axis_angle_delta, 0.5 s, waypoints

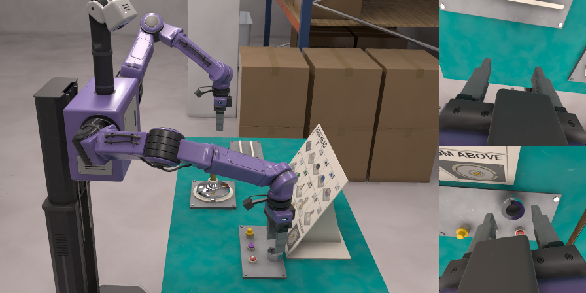R 607 -336 63, 0 0 -100, 30 -95 0, 58. L 418 326 157, 0 0 -100, 0 -100 0, 66. Base. Camera 473 -1591 937, -3 91 -42, 100 4 2

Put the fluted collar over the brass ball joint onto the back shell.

right position: -0.1 0.0 -3.6; rotation: -0.28 -0.89 -0.36 0.2
left position: 0.0 0.0 0.0; rotation: -0.44 -0.89 -0.15 0.1
base: 0.0 0.0 0.0
